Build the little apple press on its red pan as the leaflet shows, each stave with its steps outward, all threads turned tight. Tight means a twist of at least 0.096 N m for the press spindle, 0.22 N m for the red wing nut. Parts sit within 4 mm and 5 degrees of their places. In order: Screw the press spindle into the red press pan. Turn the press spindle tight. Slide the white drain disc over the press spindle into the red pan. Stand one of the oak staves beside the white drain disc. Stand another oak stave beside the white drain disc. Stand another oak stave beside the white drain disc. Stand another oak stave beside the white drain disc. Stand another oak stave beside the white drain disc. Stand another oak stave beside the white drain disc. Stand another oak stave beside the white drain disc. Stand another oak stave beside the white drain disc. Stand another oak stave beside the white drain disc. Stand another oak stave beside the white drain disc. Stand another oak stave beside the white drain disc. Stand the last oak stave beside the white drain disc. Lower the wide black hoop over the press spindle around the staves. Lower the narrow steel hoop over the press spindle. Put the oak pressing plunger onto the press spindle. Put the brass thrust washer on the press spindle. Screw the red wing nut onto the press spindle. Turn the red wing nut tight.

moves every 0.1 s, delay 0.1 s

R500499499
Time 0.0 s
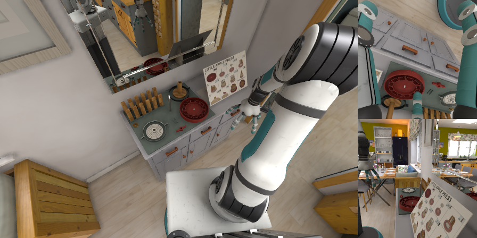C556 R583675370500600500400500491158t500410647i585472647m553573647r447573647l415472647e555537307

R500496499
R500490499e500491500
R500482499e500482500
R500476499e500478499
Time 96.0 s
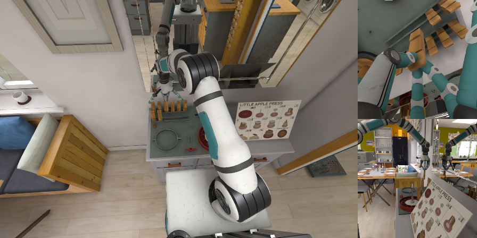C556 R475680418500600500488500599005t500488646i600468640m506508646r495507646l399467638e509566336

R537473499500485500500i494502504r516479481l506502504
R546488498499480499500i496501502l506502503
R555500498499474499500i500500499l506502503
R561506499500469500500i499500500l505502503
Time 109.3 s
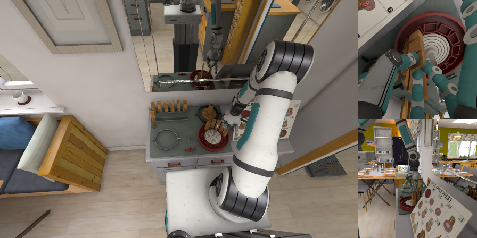C556 R573710379500600500400500493006t500490646i590471645m506509646r494509646l411471645e558558332

Rm490476482
hold
hold
R500500498
R500501498
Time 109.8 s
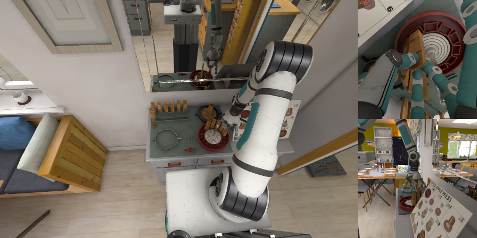C556 R573710379500600500400500493006t500490646i590471645m506509646r494509646l411471645e558558333

R500502498r510477483
R500502499
R500503499
R500506499
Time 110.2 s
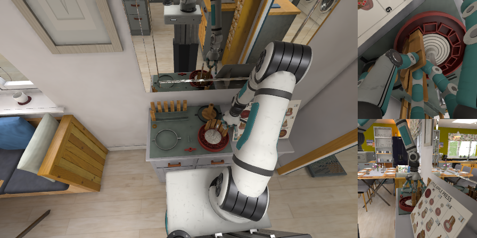C556 R573712379500600500400500493006t500490646i590471645m506509646r494509646l411471645e558559333

R500509499
R500511499
R500507499
hold
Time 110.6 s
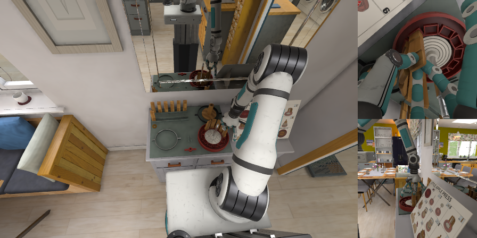C556 R573716379500600500400500493006t500490646i590471645m506509646r494509646l411471645e559562335

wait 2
Rt500515491m495487492r505488492
R500499499t500499500m500499500r500499500
Rm500501500r500501500
R500498499m500501500r500501500
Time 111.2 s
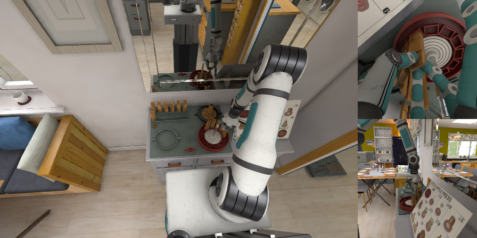C556 R573715379500600500400500493009t500487647i590471645m507510647r493510647l411471645e559562335

Rt500501499m501501499r499501499
R501496498t500499499i502499499l498499499
R501490498t500495499i503499499m503503499r497503499l497499499
R500482499t500490499i512496494m506507500r494507500l489496494
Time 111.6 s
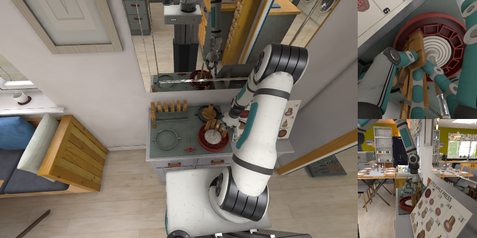C556 R573713379500600500400500493013t500486646i591470644m508512646r492512646l410471644e558560334

R500474499500498500500t500492500i515495491l487496492
R499466500500497500500i513496491m503504501r497504501l487496492
R494460501500494500500i509497493l489496492
R486459503500491500500i508497493l492497494
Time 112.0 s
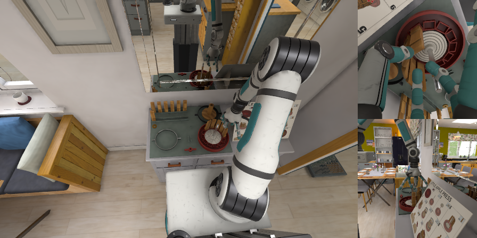C556 R572699379500600500401500488028t500478646i607465635m513518646r487518646l395466635e555551326

R472470507500489500500l493497494
R458485511499487500500
R447498515499483500500i502500498
R441506516500480501500i501500499
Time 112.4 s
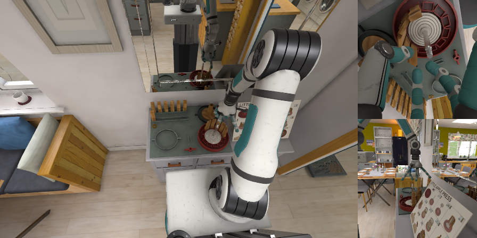C556 R555691385501600500406501467028t500478646i612463630m513518647r487518646l388463630e545547325

R440510516500478501500
R440510516500476501500
R439510516501475501500
R440510516501475501500
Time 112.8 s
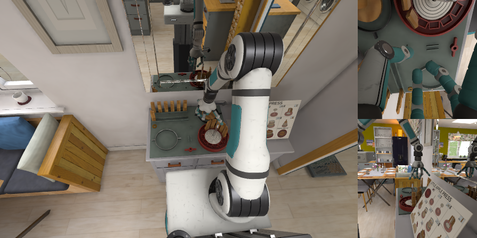C556 R528696392500600500423500436028t500478646i612464629m513518647r487518646l388463630e532552330

R440510516500475501500
R440510517500474501500
R440510517501475501500
R440510517501476501500
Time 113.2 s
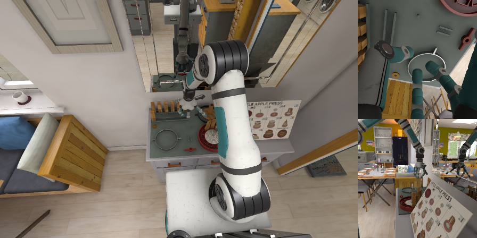C556 R501701399501600500453500411028t500478646i612464629m513518647r487518646l388463630e518561335

R441510517500476501500
R441510516500477501500
R440510516501480501500
R440509517501482501500
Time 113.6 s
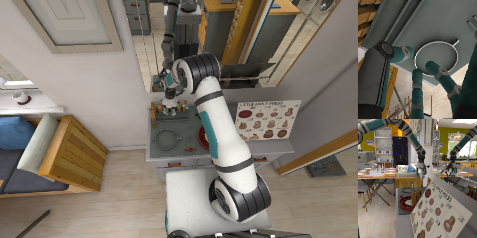C556 R474706407501600500486500401028t500478646i612464629m513518647r487518646l388463630e505574339

R442509517501483501500
R445509515501486501500
R455507512500492501500
R468505509500497501500
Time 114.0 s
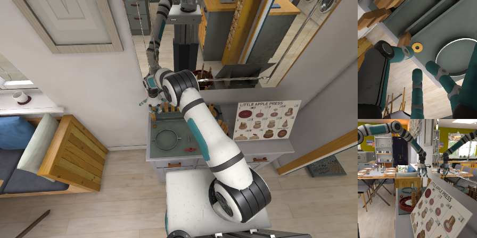C556 R450710414501600499507499400028t500478646i612464629m513518647r487518646l388463630e494591341

R484502504
hold
hold
hold
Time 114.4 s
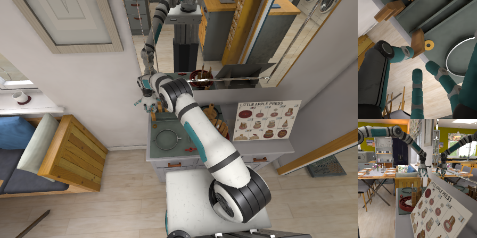C556 R445711415500600500507500400028t500478646i612464629m513518647r487518646l388463630e492595341

hold
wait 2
R502498499
hold
R502499499
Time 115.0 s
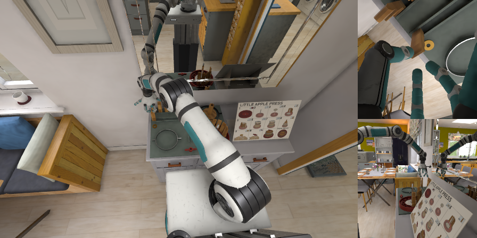C556 R445711415500600500507500400028t500478646i612464629m513518647r487518646l388463630e492595341

hold
hold
R501507500500503500500t500503500m498497500r502497500
R501514500500506500500t500504500m497496500r503496500
R501516500500505500500t500504500m497496500r503496500
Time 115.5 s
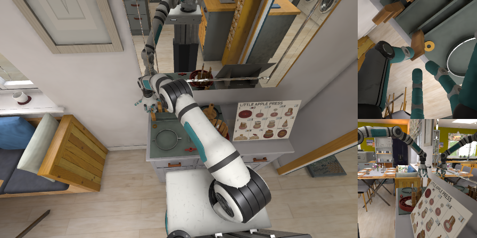C556 R445714416500600499503499400024t500480646i612464629m512516647r488516647l388463630e492598342

R501513500t500504500m497496500r503496500
R501508499t500504500m497496500r503496500
R501503498t500504500m497495500r503496500
Rt500504501m497495500r503496500
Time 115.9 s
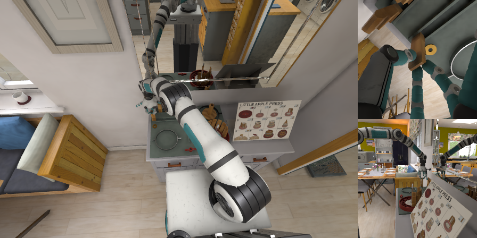C556 R445719416500600499501499400013t500485646i612464629m508511647r492512647l388463630e491602342

R501499499t500504500m496495499r503495499
Rt500500499m496495500r504495500
Rt500507496i500500501m496495496r504495496
R501497499t500518489i495501504m491487490r509488490l504502504
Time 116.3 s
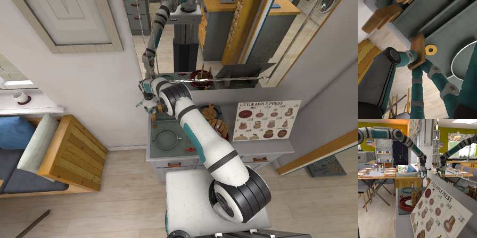C556 R445719416500600500501500400008t500485647i613463629m506508648r493508648l388463630e491602342

R501484499t500527481i494502505m485481481r514481482l506502505
R503471497501501500500t500527479i492503507m484479480r515479481l506502505
R511467489501509500500t500527480i495502504m485479481l506502505
R521469480500520500500i497501502l506502505
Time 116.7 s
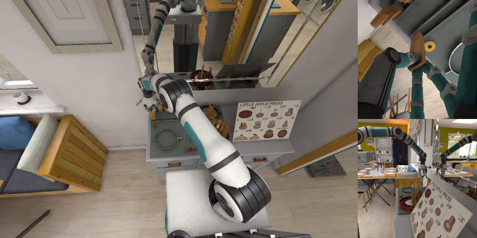C556 R447709414500600501495501400005t500488645i602467638m505508646r494508646l394465635e493591340

R531477471499531500500t500526481l506502504
R538487465499540500500l506502504
R540493463500545500500i502499499l506502504
R539496464500547500500r515480482l507502504
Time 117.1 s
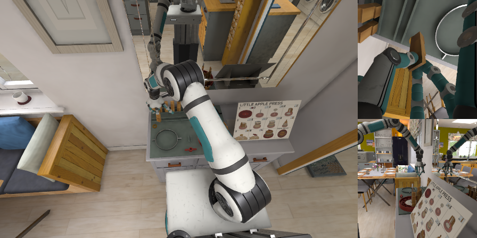C556 R462703400500600501442500419005t500488645i597468642m505508646r494508646l401468640e500570334

R538497468499547500500
R537497472499547500500
R536497475499548500500l504502502
R536497477499548500500i499500500
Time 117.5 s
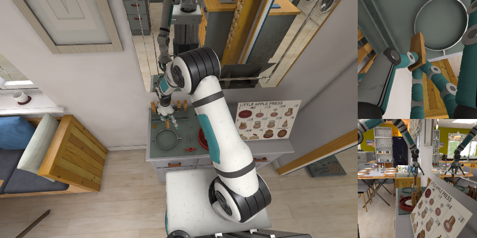C556 R478702388499600501402499478005t500488645i600467640m505508646r494508646l407470643e507559330

R536497479499548499500
R537497482499548499500i498501501l502501501
R537497484500547500500i495502503
R536497485500547500500
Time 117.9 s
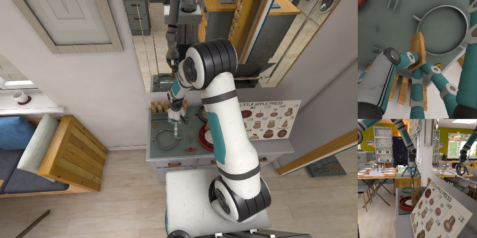C556 R494701380500600500413500549005t500488645i597468641m505508646r494508646l410471645e514553327

R537498487500548500500
R537498489500548500500i497501501
R538497490500547500500
R538497490499547500500i498501501
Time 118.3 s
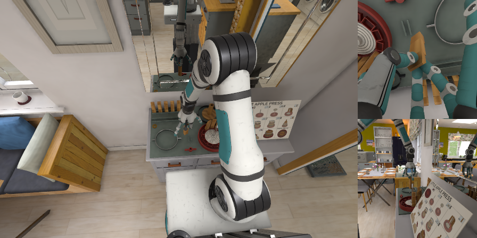C556 R509700375500600501468499595005t500488645i592470644m505508646r494508646l410471645e523549326

R538497491499548500500i497501501
R539497491500548499500
R540497491500547499500
R541497491500547500500
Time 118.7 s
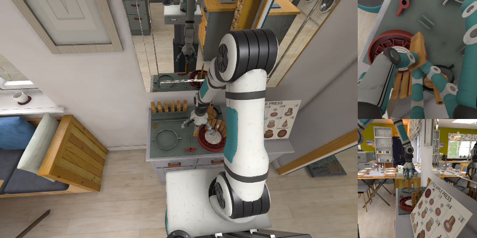C556 R526699371500600500540500592005t500488645i589471645m505508646r494508646l410471645e531546324

R542498490500548500500
R543497490500548500500
R545497489500547500500
R547497489500547499500
